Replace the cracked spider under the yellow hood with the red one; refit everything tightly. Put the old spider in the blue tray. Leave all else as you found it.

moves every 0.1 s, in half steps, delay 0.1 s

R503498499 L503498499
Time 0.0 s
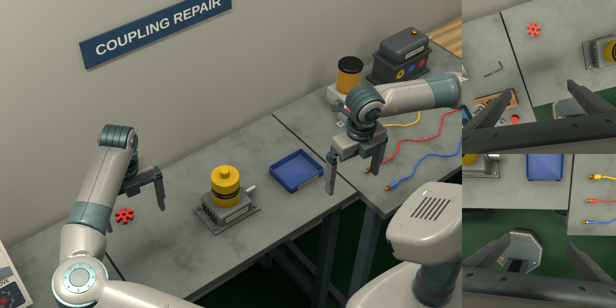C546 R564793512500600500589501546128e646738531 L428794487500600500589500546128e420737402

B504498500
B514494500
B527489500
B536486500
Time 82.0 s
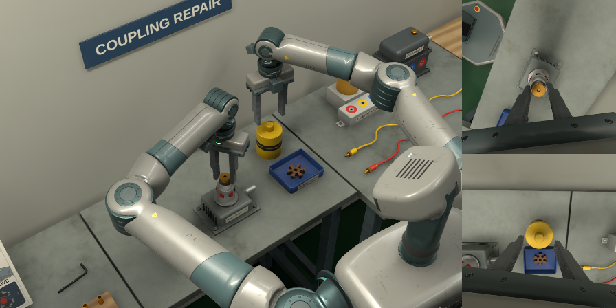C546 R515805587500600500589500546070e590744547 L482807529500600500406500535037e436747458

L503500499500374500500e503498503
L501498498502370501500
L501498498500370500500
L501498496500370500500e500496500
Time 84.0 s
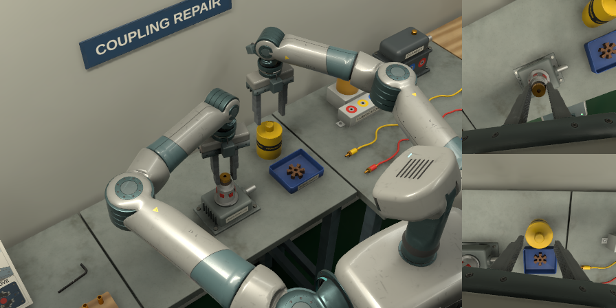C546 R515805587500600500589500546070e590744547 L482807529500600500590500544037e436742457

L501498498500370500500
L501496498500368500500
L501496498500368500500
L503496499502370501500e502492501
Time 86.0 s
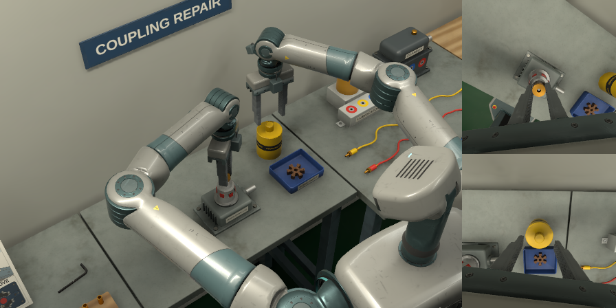C546 R515805587500600500589500546070e590744547 L482807529500600500527500596028e436741457

L503498499500630500500
L503498499500630500500
L502498501500632500500e503512505
L502498501500632500500
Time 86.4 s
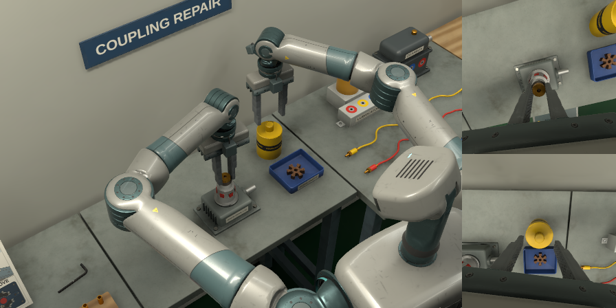C546 R515805587500600500589500546070e590744547 L482807529500600500592500539028e436742457

L502498501499632502500
L502498501499630502500e504506506
L502498501499630502500
L502498501500630500500
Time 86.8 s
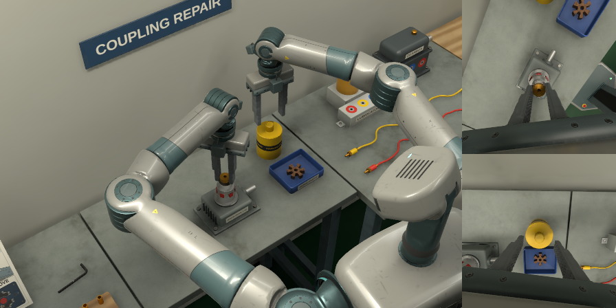C546 R515805587500600500589500546070e590744547 L482807529500600500592500461028e436744457

L503498499500630500500
L503498499502630501500e503510505
L503498499500632500500
L504498499500632500500
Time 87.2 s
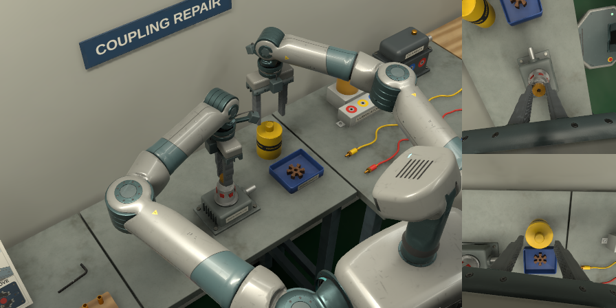C546 R515805587500600500589500546070e590744547 L482807529500600500537500407028e436745458

L504498499500632500500e504506506
L504498499500630500500
L503498499500630500500
L503498499500630500500e501510503
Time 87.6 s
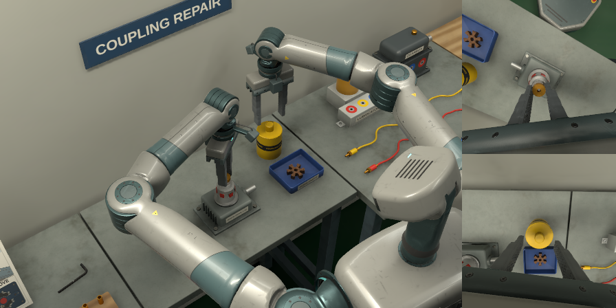C546 R515805587500600500589500546070e590744547 L482807529500600500458500409028e436746458

L503498499500630500500
L503498499500630500500e500504500
L503498499500632500500
L503498499500632500500
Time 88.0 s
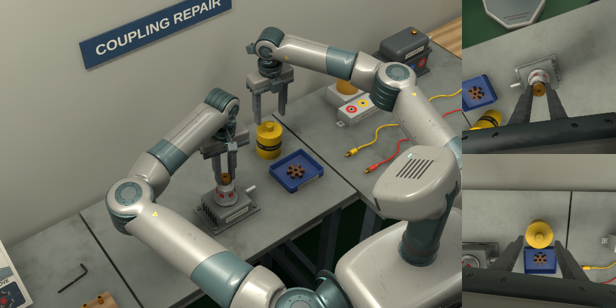C546 R515805587500600500589500546070e590744547 L482807529500600500406500466028e436747458

L503498499500628500500
L503498499500594500500e504504506
L503498499500552500500
hold
